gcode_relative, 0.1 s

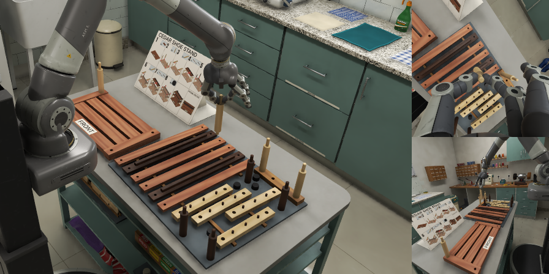R 659 -70 319, 28 15 -95, 74 -66 11, 5, tips 0 -16 175, 30 95 176, 0 13 177, -30 95 176. Base. Camera -329 -988 1131, 57 57 -59, 74 -67 8

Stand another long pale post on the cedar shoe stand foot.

G91 G1 X-8.5 Y21.6 Z-0.7 A0.0 B0.1 C1.5 S0.0
